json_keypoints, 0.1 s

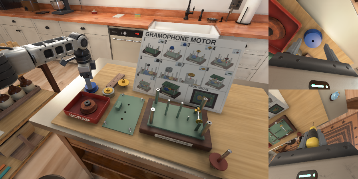R 403 -366 325, 2 -1 -100, -25 -97 1, 29. L 540 405 60, 0 0 -100, 86 51 0, 78. Base. Head 18 41. Camera 120 26 456, 72 24 -66, 31 -95 0
{"right": {"points": [400.5, -364.7, 444.5, 408.8, -342.3, 324.4, 396.5, -389.6, 324.7]}, "left": {"points": [539.9, 405.0, 179.7, 582.1, 429.6, 59.7, 498.2, 379.8, 59.7]}, "base": [0.0, 0.0, 0.000], "head": [0.317, 0.715]}

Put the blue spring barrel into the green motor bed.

{"right": {"points": [400.5, -364.6, 444.9, 407.6, -347.0, 324.8, 397.8, -384.7, 325.0]}, "left": {"points": [537.8, 405.4, 174.7, 579.9, 429.9, 54.7, 496.0, 380.1, 54.8]}}
